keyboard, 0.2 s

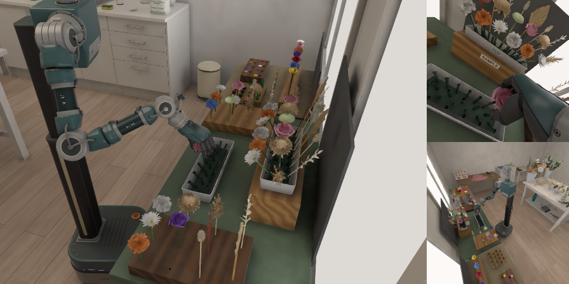R -22 731 958, 13 99 7, 95 -10 -28, 32, tips 15 22 124, 21 71 126, 4 68 125, -12 64 122, -28 66 110. Base. Camera 893, 1 59 81, 100 -3 0

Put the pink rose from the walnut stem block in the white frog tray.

> z5 thumb 0 -3 0 index 0 3 0 middle 0 3 0 ring 0 3 0 little 0 3 0
